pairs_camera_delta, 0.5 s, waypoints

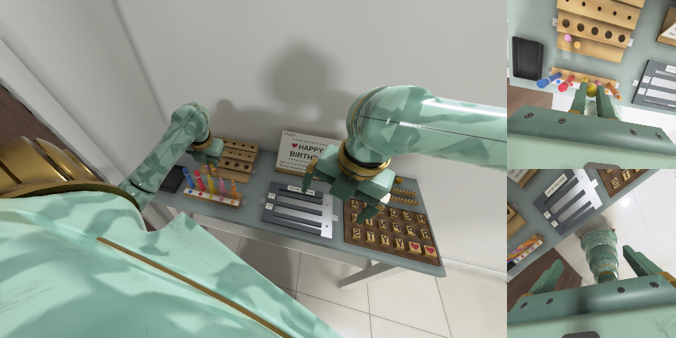R 165 68 402, 0 62 79, 81 46 -36, 110. L -142 -21 654, 5 46 88, 96 21 -16, 19. Base. Camera 1489, 0 -62 -79

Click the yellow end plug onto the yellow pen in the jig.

R: position x=+0 y=+0 z=+1 rotation rx=+0.0 ry=+0.1 rz=-0.1 | L: position x=-18 y=+21 z=+0 rotation rx=-0.3 ry=-0.2 rz=-0.5 grip=-19 | base forward=+0 left=+0 turn_left=+0.0
